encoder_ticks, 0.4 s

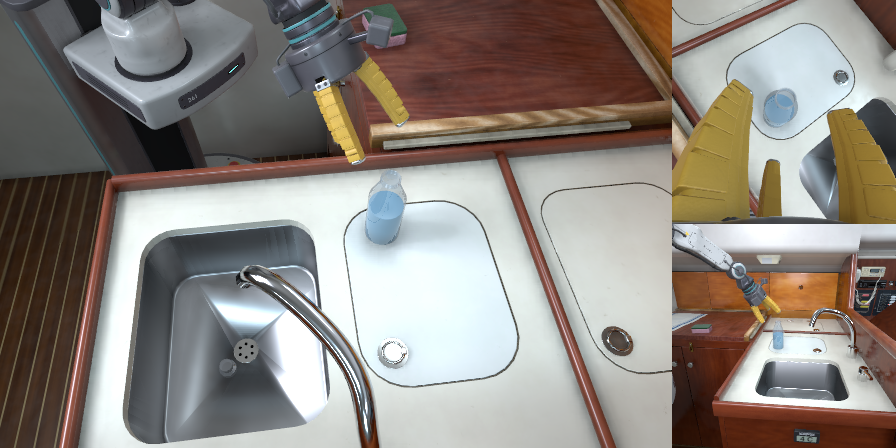R joints 3 22 103 18 150, 603 -29 1064, 62 -3 -79, 34 -89 31, 77. Torso joints 477. Camera 825 -386 1526, -32 42 -85, 78 62 1
2084,2293,3215,2250,3756,77,477

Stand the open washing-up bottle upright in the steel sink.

2085,2387,3174,2200,3755,50,477
